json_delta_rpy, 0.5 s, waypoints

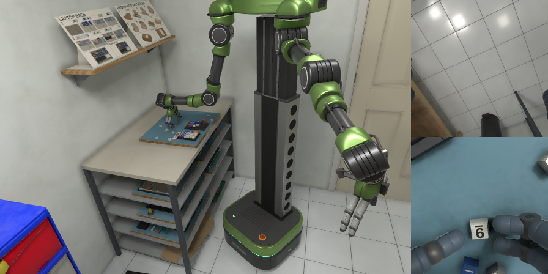R 257 -595 30, 0 0 -100, 99 17 0, 25, tips 0 -22 130, 12 20 131, -12 20 131. L 468 760 295, 0 0 -100, -100 0 0, 126, tips 0 75 145, 12 -74 147, -12 -74 147. Base. Camera 1117 954 906, -51 -70 -49, -77 63 -10

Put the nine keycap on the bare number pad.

{"right": {"position": {"x": 0.0, "y": 0.7, "z": -7.3}, "grip": 0.09, "thumb": {"thumb_x": 0.0, "thumb_y": 7.9, "thumb_z": -2.0}, "index": {"index_x": 0.0, "index_y": -7.7, "index_z": -2.0}, "middle": {"middle_x": 0.0, "middle_y": -7.4, "middle_z": -1.9}}, "left": {"position": {"x": -0.1, "y": 0.0, "z": 0.0}}}
